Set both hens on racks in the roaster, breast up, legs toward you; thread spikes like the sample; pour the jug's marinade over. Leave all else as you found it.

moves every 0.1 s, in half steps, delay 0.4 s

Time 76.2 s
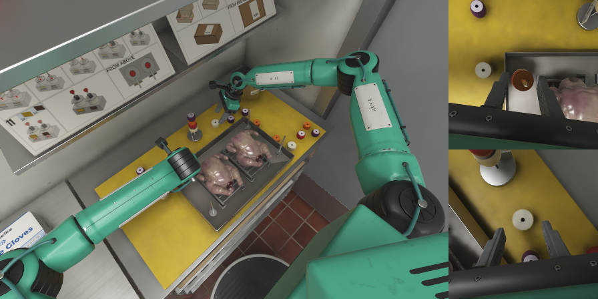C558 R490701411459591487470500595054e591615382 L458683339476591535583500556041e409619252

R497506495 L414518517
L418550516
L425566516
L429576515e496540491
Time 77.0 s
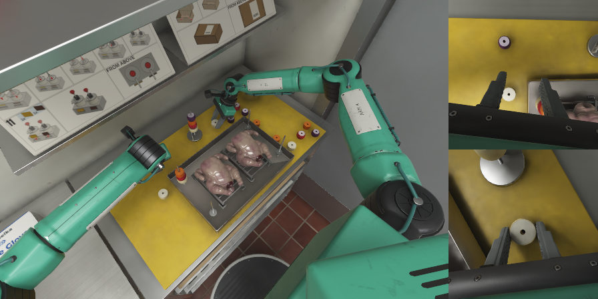C558 R486710410462591482459501591038e584621382 L435677342476591535583501556048e403615243

L470540505
L485520501
hold
hold
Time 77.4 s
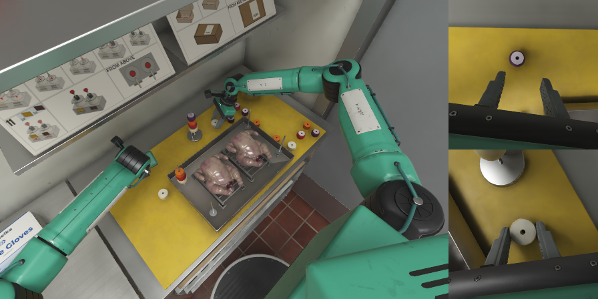C558 R486710410462591482459501591038e584621382 L421694346477591535583500556051e403623241

L500498498
R499496496
R500480492
R500458484502498500500
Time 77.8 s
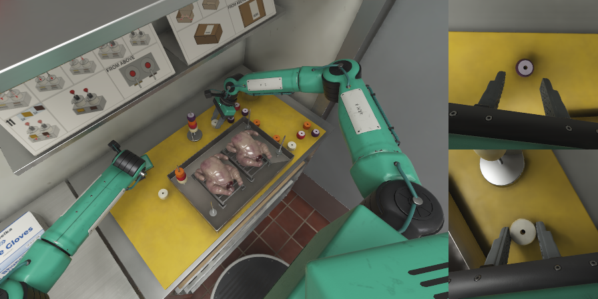C558 R486710410462591482459501591038e584621382 L417699347477591535583500556051e403627241

R500440455500490500500
R500430426500484500500e518460502
R505426415500480500500e521456499
R511422414500476500500
R525420426498474498500
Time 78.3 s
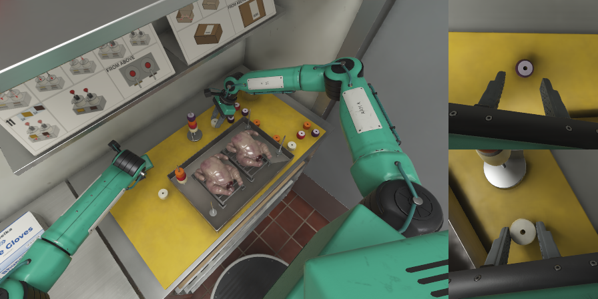C558 R486707409462591482458500591038e585619382 L417700347477591535583500556051e403627241

R540414441498470500500
R561416467498470500500
R576420491498470500500
R584428511498472500500e556486486
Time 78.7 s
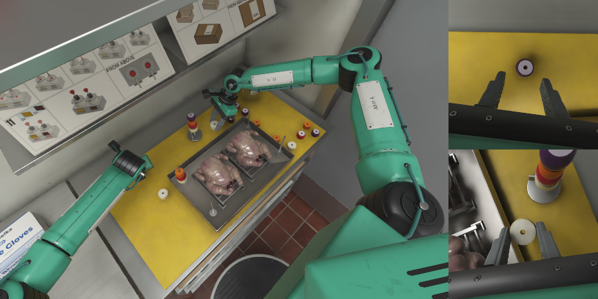C558 R487692393464591478446499584038e592610382 L417700347477591535583500556051e403627241

R583438525498476500500e548486486
R566452525500482500500
R547468519500488500500
R524484510
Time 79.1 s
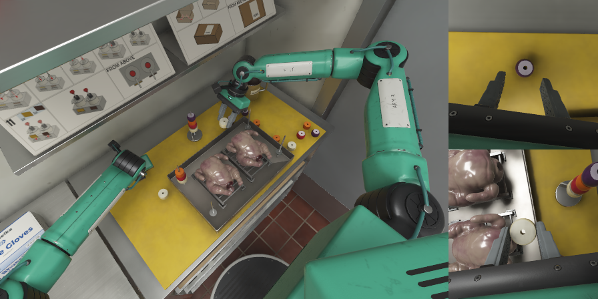C558 R499674385470591471429500571038e604605379 L417699347477591535583500556051e403627241

R508492502500498498500
hold
hold
R513504513
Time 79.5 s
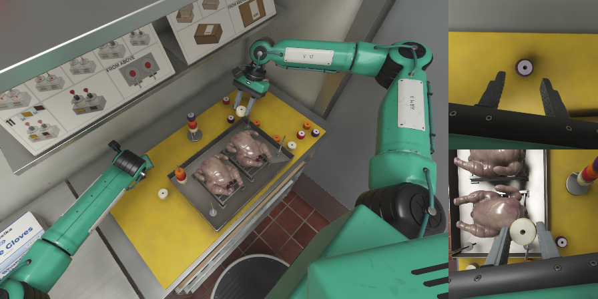C558 R513665390474591466420500560038e614603376 L417699347477591535583500556051e403627241

R528512529
R535520537
R534526532
R520526519
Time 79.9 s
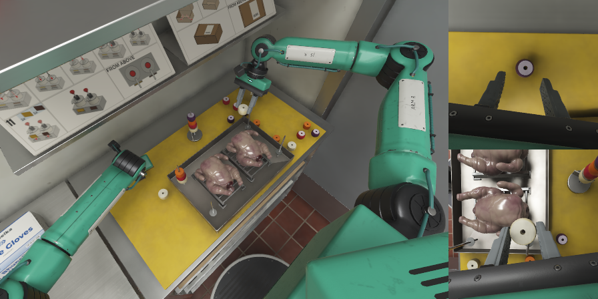C558 R514664391476591466420501559038e615603376 L417700347477591535583500556051e403627241

R507526506
R498532498
R499540496
R498554498e487510505
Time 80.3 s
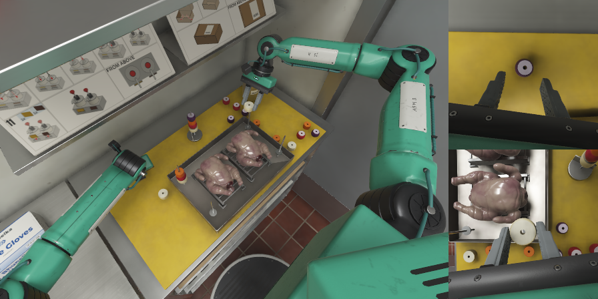C558 R520668398475591466420501560038e617606376 L417699347477591535583500556051e403627241

R500568498e477514509
R498572498
R499572496
R499564496
